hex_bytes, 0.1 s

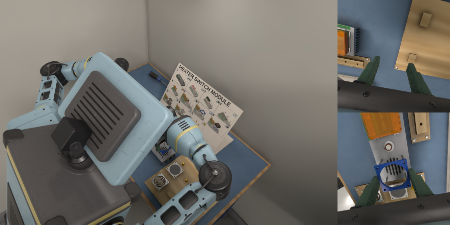R 10 877 545, -1 100 1, 78 0 63, 59. L -192 846 791, 1 100 0, -62 1 78, 55. Base. Camera 973, 3 76 64, 100 -4 0

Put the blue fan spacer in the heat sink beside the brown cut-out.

7FF7FC8208008008008D18008008008008008007FB800800800
